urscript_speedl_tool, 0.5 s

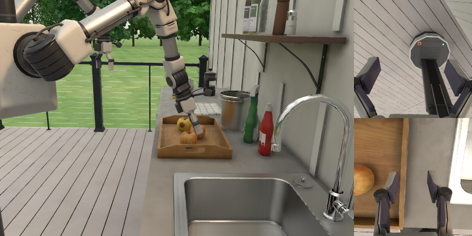R 90 368 1121, 40 92 0, 13 -5 -99, 46. L -359 190 1509, 0 100 0, 72 0 -69, 96. Camera 1415, 1 28 96, 100 -2 0

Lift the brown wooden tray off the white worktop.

speedl(in_tool([-0.021, -0.040, 0.053, -0.01, 0.11, 0.18]), a=5) # right
rq_move(134) # right
speedl(in_tool([0.000, -0.001, 0.000, 0.00, 0.00, 0.00]), a=5) # left
rq_move(0) # left
